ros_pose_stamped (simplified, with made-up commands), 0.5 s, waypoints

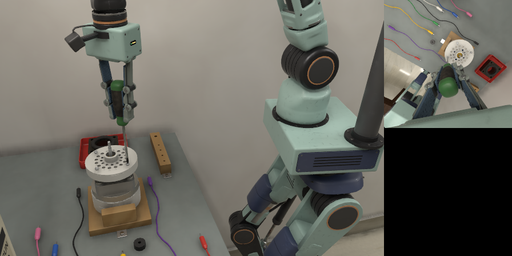R 489 140 299, 0 1 -100, 86 -51 -1, 26. Base. Camera 385 810 642, -6 -86 -51, -100 7 0
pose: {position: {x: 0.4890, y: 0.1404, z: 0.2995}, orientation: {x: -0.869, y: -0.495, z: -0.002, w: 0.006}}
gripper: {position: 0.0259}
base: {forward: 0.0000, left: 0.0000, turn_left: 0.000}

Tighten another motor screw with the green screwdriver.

pose: {position: {x: 0.4900, y: 0.1424, z: 0.2990}, orientation: {x: -0.489, y: -0.872, z: -0.002, w: 0.004}}
gripper: {position: 0.0000}
base: {forward: 0.0006, left: -0.0003, turn_left: 0.000}
